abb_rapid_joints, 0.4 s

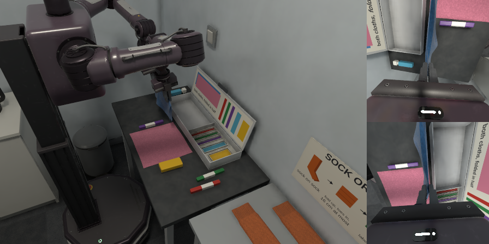R joints 98 15 -109 109 -72 -8 94, 414 -12 184, 17 0 -98, 98 -1 17, 6. L joints 98 45 -111 122 -72 -12 75, 414 158 184, 17 0 -99, -99 1 -17, 3. Torso joints 797. Base. Camera 56 -883 847, 34 68 -65, 90 -43 3
T_ROB_R: MoveAbsJ [98.4,14.8,-108.7,109.3,-72.3,-7.9,94.2], vmax, fine, tool0;
T_ROB_R: g_MoveTo 6.4;
T_ROB_L: MoveAbsJ [98.5,44.9,-110.7,122.3,-72.1,-12.4,74.9], vmax, fine, tool0;
T_ROB_L: g_MoveTo 2.6;
Set_torso [797.1];
Set_base [0.0,0.0,0.0];

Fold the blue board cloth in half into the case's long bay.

T_ROB_R: MoveAbsJ [99.6,19.6,-111.8,102.0,-67.7,-11.9,82.2], vmax, fine, tool0;
T_ROB_R: g_MoveTo 5.5;
T_ROB_L: MoveAbsJ [98.2,35.5,-110.6,109.0,-67.7,-15.2,71.5], vmax, fine, tool0;
T_ROB_L: g_MoveTo 5.4;
Set_base [-0.1,0.0,0.0];
